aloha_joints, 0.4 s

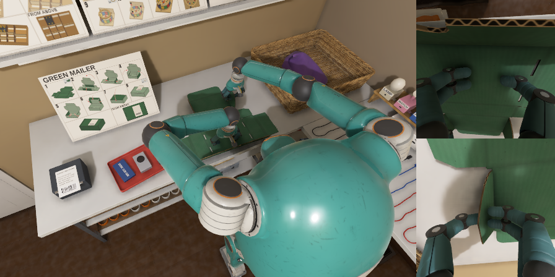R joints 82 19 -66 35 71 -72 -56, 644 -105 24, 15 1 -99, 3 100 1, 8, tips 0 -15 130, 12 11 131, -12 10 131. L joints 79 36 -85 102 62 -73 -3, 421 32 4, 16 -5 -99, 3 100 -4, 45, tips 0 32 129, 12 -30 130, -12 -31 130. Torso joints 476. Base. Camera -119 346 936, 52 -22 -83, -37 -93 2
[1.373, 0.621, -1.479, 1.787, 1.085, -1.266, -0.060, 0.36, 0.000, 0.032, 0.129, 0.012, -0.030, 0.130, -0.012, -0.031, 0.130, 1.434, 0.335, -1.144, 0.612, 1.239, -1.261, -0.979, 0.07, 0.000, -0.015, 0.130, 0.012, 0.011, 0.131, -0.012, 0.010, 0.131, 0.476, 0.000, 0.000, 0.000]

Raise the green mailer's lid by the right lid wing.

[1.359, 0.610, -1.494, 1.770, 1.062, -1.253, -0.055, 0.47, 0.000, 0.038, 0.134, 0.012, -0.045, 0.136, -0.012, -0.031, 0.130, 1.438, 0.336, -1.142, 0.609, 1.239, -1.263, -0.982, 0.00, 0.000, -0.008, 0.126, 0.012, 0.007, 0.128, -0.012, 0.003, 0.127, 0.475, 0.000, 0.000, 0.000]
